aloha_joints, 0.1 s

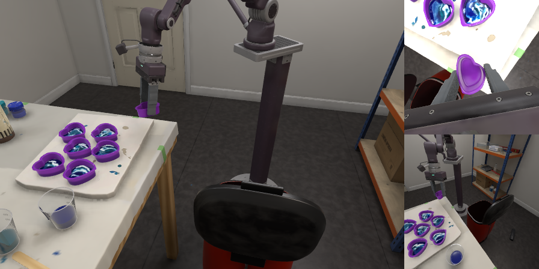R joints -12 53 8 79 -11 37 26, 641 101 909, 19 4 -98, -2 -100 -5, 51. Camera 888 811 1331, -43 -69 -58, -85 53 0
[-0.202, 0.929, 0.138, 1.382, -0.195, 0.651, 0.447, 0.46]

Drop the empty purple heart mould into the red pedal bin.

[-0.286, 0.878, 0.130, 1.510, -0.136, 0.561, 0.528, 0.45]
